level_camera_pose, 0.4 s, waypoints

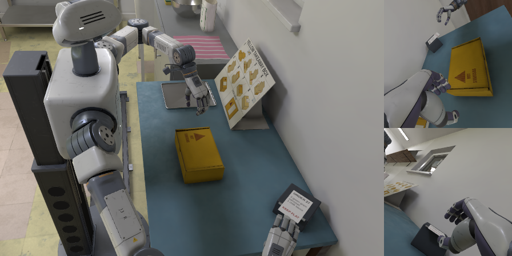R 336 849 512, 41 47 79, 21 -88 42, 39, tips 15 20 125, 21 74 125, 4 74 125, -12 75 122, -28 77 109. L 71 806 1024, -2 100 2, -66 -3 75, 50, tips 15 -14 124, 21 -79 125, 4 -79 126, -12 -79 121, -28 -81 109. Base. Camera 1761, 5 67 74, 100 -8 0
R584712378541547579521412542039t500500500i500500500m500500500r500500500l500500500 L518701506498600502434497575050t500500500i500500500m500500500r500500500l500500500 B500500500

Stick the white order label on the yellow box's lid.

R593719388541547579521412542029t500506500i500495500m500496500r500494500l500493500 Lt500498499
